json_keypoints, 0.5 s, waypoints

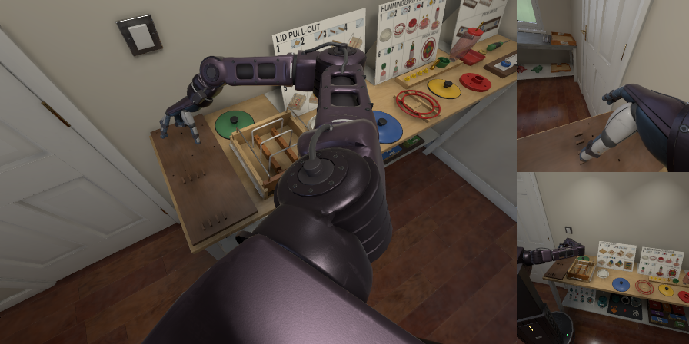R 473 -244 184, -17 47 -87, 94 34 0, 81, tips 12 -10 103, 20 89 104, 6 90 105, -8 34 55, -18 33 50. Base. Head -56 59. Camera 90 -55 621, 29 -43 -86, -83 -56 0
{"arm": {"points": [493.4, -300.0, 288.2, 425.5, -261.1, 184.2, 520.2, -227.0, 183.9], "thumb": [12.2, -10.2, 103.2], "index": [20.0, 88.8, 104.4], "middle": [5.5, 89.6, 105.4], "ring": [-8.1, 34.0, 55.2], "little": [-17.9, 33.0, 50.1]}, "base": [0.0, 0.0, 0.000], "head": [-0.976, 1.031]}

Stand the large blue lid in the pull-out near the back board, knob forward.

{"arm": {"points": [493.4, -302.0, 288.3, 425.6, -262.9, 184.3, 520.2, -228.8, 184.1], "thumb": [12.2, -10.5, 103.8], "index": [20.3, 89.0, 104.2], "middle": [5.4, 89.0, 105.5], "ring": [-8.1, 34.1, 55.1], "little": [-17.8, 32.8, 49.7]}, "base": [-14.7, -76.4, -0.223], "head": [-0.982, 1.017]}
